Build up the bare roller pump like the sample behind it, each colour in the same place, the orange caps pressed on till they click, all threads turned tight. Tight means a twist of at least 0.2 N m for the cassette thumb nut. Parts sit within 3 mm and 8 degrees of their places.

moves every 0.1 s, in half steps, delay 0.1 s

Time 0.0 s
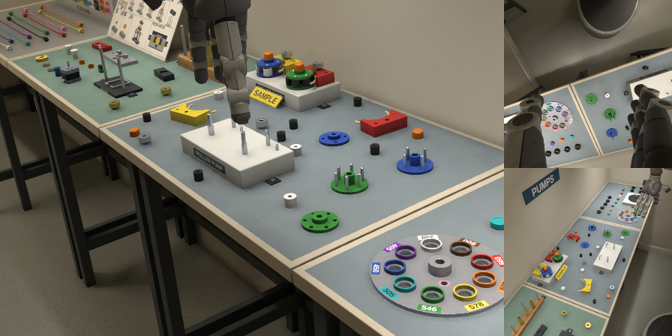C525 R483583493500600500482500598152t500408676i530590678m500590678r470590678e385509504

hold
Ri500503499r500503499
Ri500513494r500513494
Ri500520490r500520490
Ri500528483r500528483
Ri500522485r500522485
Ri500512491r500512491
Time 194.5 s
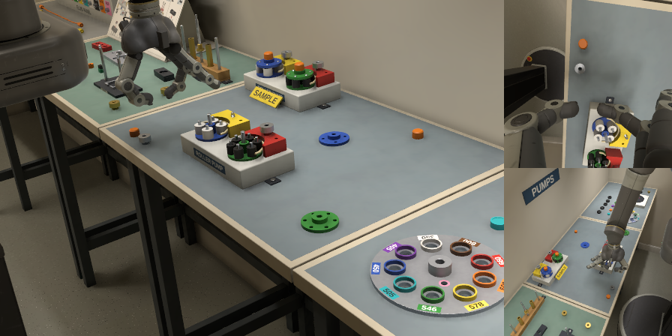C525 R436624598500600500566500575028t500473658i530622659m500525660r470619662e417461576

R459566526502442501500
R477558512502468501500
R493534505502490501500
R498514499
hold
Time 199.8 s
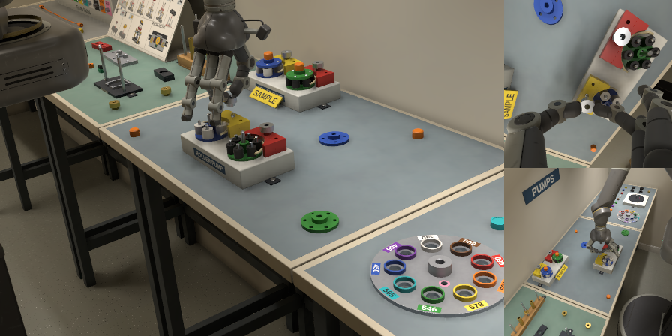C525 R477623589499600500447500415017t500477658i530595676m500518660r470603673e465469540

hold
hold
hold
R500502500
R500512500
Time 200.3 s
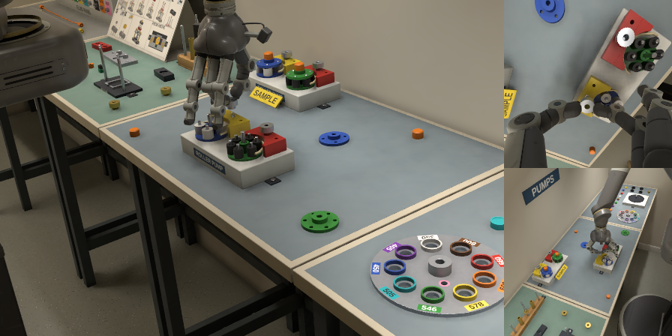C525 R477624589500600501448500414017t500477658i530595676m500518660r470601674e465469541

R501520498500498500500
R500518500
R500512500
hold
hold
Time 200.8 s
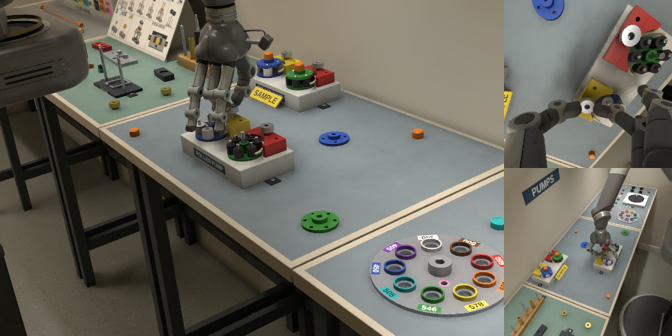C525 R477627589500600501449501414017t500478658i530595676m500518660r470601674e466472543

R500504500499532502500
R498504499499566502500
R497506500500592500500
R499506502500610500500
R499504502499616502500
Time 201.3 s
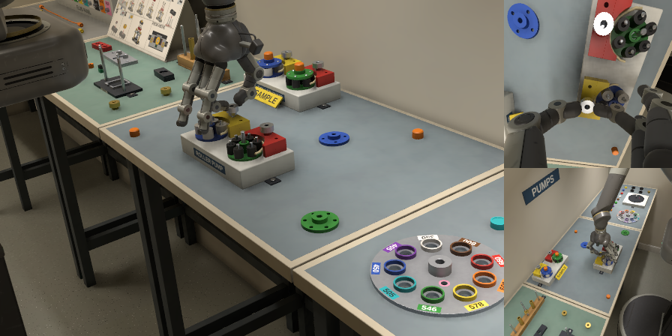C525 R477627589500600501418500443017t500478658i530595676m500518660r470601674e464470546

R499504502499618502500
R499504502498618499500
R500504503498616499500
R502504501500616500500e473498537
R502504501500616500500
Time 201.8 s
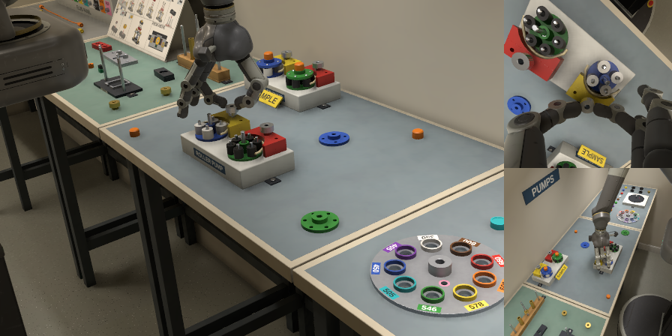C525 R476628590500600500413500548017t500478658i530595676m500518660r470601674e456468555

R502504501500616500500
R503504500500618500500
R503504500500618500500
R503504500500618500500
R504504498500618500500
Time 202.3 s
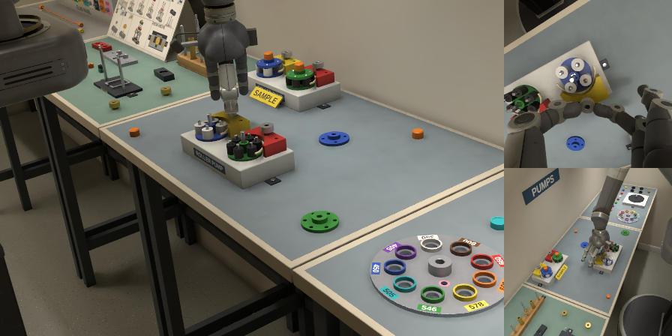C525 R477628590500600500505500600017t500478658i530595676m500518660r470601674e449467564

R504504498500616500500e471508536
R504504498500616500500
R502504497500618500500
R502506497500618500500
R502506497500614500500
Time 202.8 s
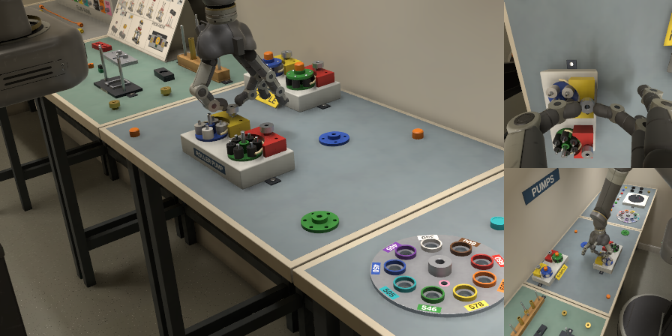C525 R477628590500600500592500540017t500478658i530595676m500518660r470601674e441468572

R501504496500600500500
R501506496500578500500t500506497m500491496r500499500
R501506496499544502500t500502499m500497499
Rt500499500m500501500r500501500
R500504497498504499500t500498500m500502500r500501500
